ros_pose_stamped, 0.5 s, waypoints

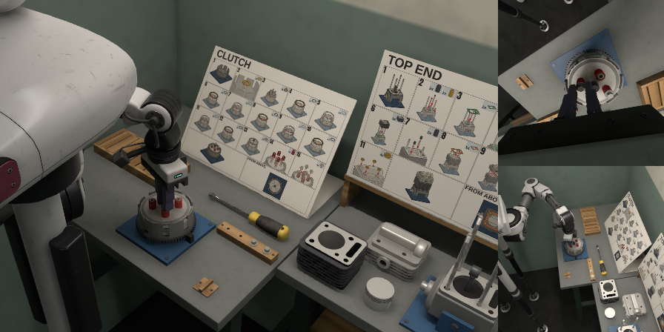R 525 -22 907, 0 0 -100, 45 89 0, 16. Base. Camera -182 -522 1643, 74 33 -59, 45 -89 6
pose: {position: {x: 0.5249, y: -0.0222, z: 0.9068}, orientation: {x: -0.229, y: -0.973, z: -0.002, w: 0.001}}
gripper: {position: 0.0159}
base: {forward: 0.0000, left: 0.0000, turn_left: 0.000}

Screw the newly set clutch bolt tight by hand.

pose: {position: {x: 0.5250, y: -0.0223, z: 0.9066}, orientation: {x: 0.355, y: -0.935, z: -0.004, w: -0.001}}
base: {forward: -0.0001, left: 0.0000, turn_left: 0.000}
